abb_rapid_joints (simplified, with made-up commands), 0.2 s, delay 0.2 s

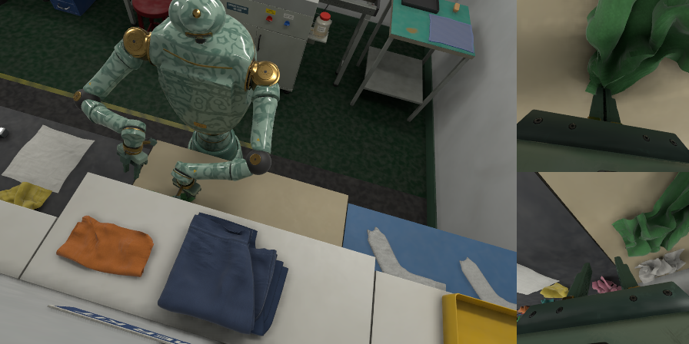R joints 55 39 -64 123 83 -130 -48, 454 -179 128, 40 -13 -91, 31 95 0, 43. L joints 79 17 -104 92 95 -84 88, 432 44 14, 2 -1 -100, -28 -96 0, 2. Torso joints 343. Base. Camera 848 350 1198, -46 -3 -89, -26 96 10
T_ROB_R: MoveAbsJ [55.2,38.6,-64.2,123.1,82.7,-129.7,-48.0], v10, fine, tool0;
T_ROB_R: g_MoveTo 42.6;
T_ROB_L: MoveAbsJ [78.7,17.2,-104.2,91.5,94.5,-84.1,88.2], v10, fine, tool0;
T_ROB_L: g_MoveTo 2.1;
Set_torso [343.3];
Set_base [0.0,0.0,0.0];

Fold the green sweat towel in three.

T_ROB_R: MoveAbsJ [55.2,38.6,-64.3,123.1,82.8,-129.8,-47.9], v10, fine, tool0;
T_ROB_L: MoveAbsJ [78.6,17.6,-104.8,92.7,94.6,-84.5,89.2], v30, fine, tool0;
T_ROB_L: g_MoveTo 5.1;
